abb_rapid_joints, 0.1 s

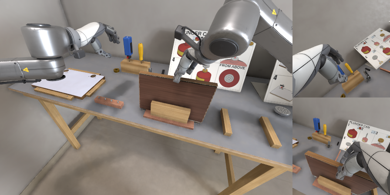R joints 79 49 -38 117 -116 98 -88, 553 -42 203, 8 37 -92, 98 -18 1, 4, tips 17 36 122, 18 64 124, 7 48 73, -11 45 64. L joints 71 89 -66 131 18 -33 85, 642 218 265, 61 -28 -74, -68 31 -67, 47, tips 13 -19 134, 25 -83 135, 6 -83 135, -11 -83 131. Torso joints 564. Base. Camera 139 12 451, 75 10 -65, 13 -99 0
T_ROB_R: MoveAbsJ [78.6,48.9,-38.3,116.9,-115.7,98.1,-88.3], vmax, fine, tool0;
T_ROB_R: g_MoveTo 4.1;
T_ROB_R: Set_thumb [17.2,35.6,122.4];
T_ROB_R: Set_index [18.4,64.2,124.4];
T_ROB_R: Set_middle [7.0,47.6,72.6];
T_ROB_R: Set_ring [-10.7,45.1,64.4];
T_ROB_L: MoveAbsJ [71.1,89.1,-66.4,131.0,18.2,-33.0,85.1], vmax, fine, tool0;
T_ROB_L: g_MoveTo 47.5;
T_ROB_L: Set_thumb [13.4,-18.9,134.3];
T_ROB_L: Set_index [24.9,-82.5,135.3];
T_ROB_L: Set_middle [6.1,-82.6,135.4];
T_ROB_L: Set_ring [-11.1,-83.0,131.2];
Set_torso [563.6];
Set_base [0.0,0.0,0.0];

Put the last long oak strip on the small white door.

T_ROB_R: MoveAbsJ [78.0,48.6,-38.2,117.1,-116.4,98.2,-88.3], vmax, fine, tool0;
T_ROB_R: g_MoveTo 0.0;
T_ROB_R: Set_thumb [17.2,38.9,120.7];
T_ROB_R: Set_index [18.8,60.8,123.0];
T_ROB_R: Set_middle [7.0,47.9,72.5];
T_ROB_R: Set_ring [-10.7,45.3,64.2];
T_ROB_L: MoveAbsJ [71.0,89.1,-66.4,131.0,18.1,-33.0,85.2], vmax, fine, tool0;
T_ROB_L: g_MoveTo 47.7;
T_ROB_L: Set_thumb [13.7,-19.3,134.0];
T_ROB_L: Set_index [24.7,-82.0,135.1];
Set_base [0.0,-0.1,0.0];
